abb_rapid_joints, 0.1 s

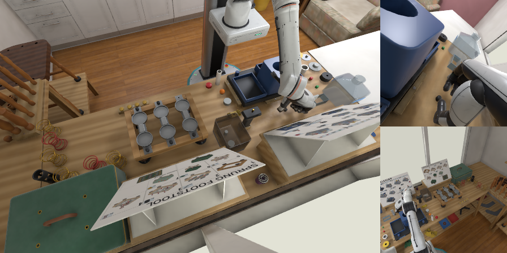R joints 11 56 67 15 83 -143, 708 8 23, 0 1 -100, 0 100 1, 13, tips 25 42 155, 25 91 156, 9 62 106, -14 57 94, -31 56 85. Torso joints 515. Base. Camera 1019 -625 798, -44 13 -89, 33 94 -2
MoveAbsJ [10.8,55.5,67.3,15.3,83.4,-142.7], vmax, fine, tool0;
g_MoveTo 13.1;
Set_thumb [24.6,42.1,154.6];
Set_index [24.8,91.3,156.1];
Set_middle [8.9,61.8,105.6];
Set_ring [-14.1,57.1,94.1];
Set_little [-30.5,55.6,84.8];
Set_torso [515.3];
Set_base [0.0,0.0,0.0];

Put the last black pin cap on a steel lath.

MoveAbsJ [10.6,56.5,67.5,15.8,81.8,-142.6], vmax, fine, tool0;
Set_thumb [24.6,42.3,154.6];
Set_index [24.7,91.4,156.1];
Set_middle [8.6,61.9,105.5];
Set_ring [-14.1,56.8,94.0];
Set_little [-30.2,55.5,85.0];
Set_base [0.0,0.1,0.0];
